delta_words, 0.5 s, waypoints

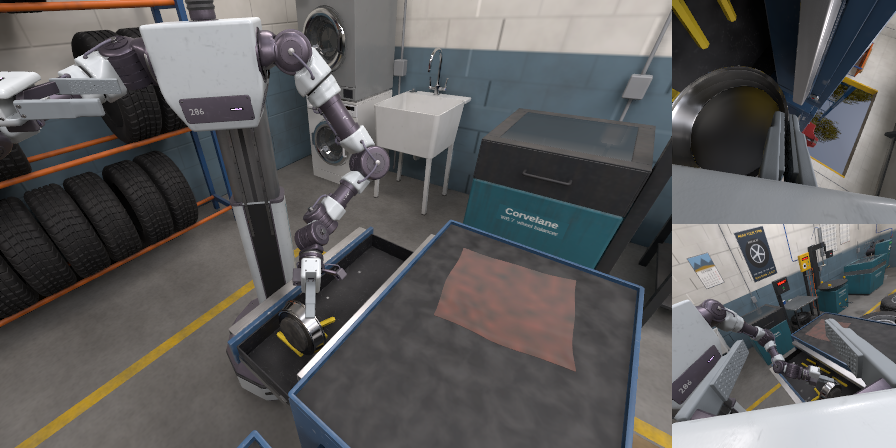R -360 98 498, 95 9 31, 30 6 -95, 104. L -87 600 461, 0 39 -92, 11 -92 -38, 4. Camera 768, -3 58 82, 100 4 0

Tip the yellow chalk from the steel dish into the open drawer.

R left 1 tipaway 0 L left 9 up 40 near 3 tipaway 1 cw 3 tipright 6 close 3
